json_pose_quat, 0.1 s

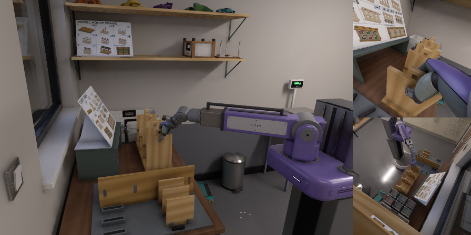R 605 -445 219, 37 0 -93, 11 -99 5, 13, tips 15 33 122, 21 62 123, 4 61 123, -13 60 119, -27 69 107. Base. Camera 863 775 757, -27 -91 -31, -96 27 3
{"arm": {"position": [0.605, -0.445, 0.219], "rotation": [0.013, 0.980, 0.060, 0.191], "gripper": 0.013, "thumb": [0.015, 0.033, 0.122], "index": [0.021, 0.062, 0.123], "middle": [0.004, 0.061, 0.123], "ring": [-0.013, 0.060, 0.119], "little": [-0.027, 0.069, 0.107]}, "base": [0.000, 0.000, 0.000]}

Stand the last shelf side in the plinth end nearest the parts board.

{"arm": {"position": [0.605, -0.446, 0.219], "gripper": 0.030, "thumb": [0.015, 0.025, 0.122], "index": [0.021, 0.070, 0.123], "middle": [0.004, 0.070, 0.123], "ring": [-0.013, 0.069, 0.119], "little": [-0.027, 0.077, 0.107]}}
